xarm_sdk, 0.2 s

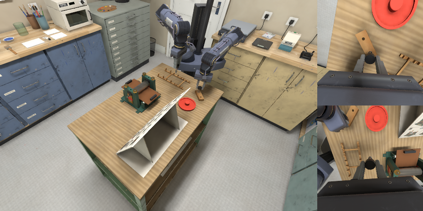R 500 -339 231, 0 0 -100, 71 -70 0, 29. L 534 -157 66, 0 0 -100, -45 -90 0, 28. Base. Camera 1325 -565 777, -66 10 -74, 11 99 4
right.set_servo_cartesian([499.6, -338.7, 231.3, 180.0, -0.1, 45.4])
right.set_gripper_position(221)
left.set_servo_cartesian([533.8, -157.4, 66.0, -180.0, 0.2, -26.5])
left.set_gripper_position(220)
base.move(0.0, 0.0, 0.0)

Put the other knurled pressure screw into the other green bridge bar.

right.set_servo_cartesian([499.6, -338.7, 231.4, 180.0, -0.1, 45.4])
right.set_gripper_position(148)
left.set_servo_cartesian([533.9, -156.6, 89.1, -179.9, 0.3, -25.5])
left.set_gripper_position(146)
base.move(0.1, 0.1, 0.0)
